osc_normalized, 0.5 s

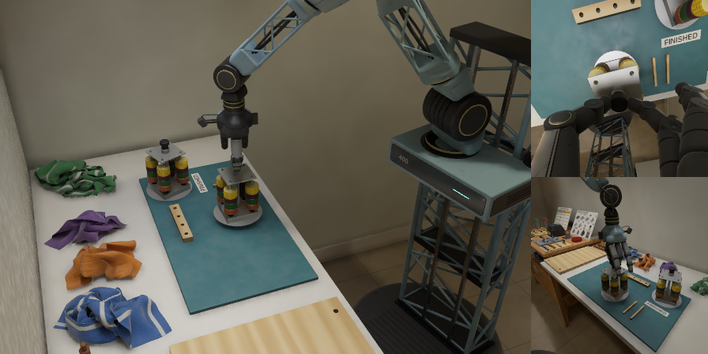R 539 -364 210, -3 -3 -100, -47 -88 4, 21, tips 0 -24 175, 30 95 176, 0 21 177, -30 95 177. Camera 1274 897 1104, -46 -70 -55, -83 55 0

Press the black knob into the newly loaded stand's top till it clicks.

[0.000, 0.001, -0.041, 0.000, 0.000, 0.000, 0.92, 0.000, 0.000, 0.000, 0.000, 0.000, 0.000, 0.000, 0.000, 0.000, 0.000, 0.000, 0.000]
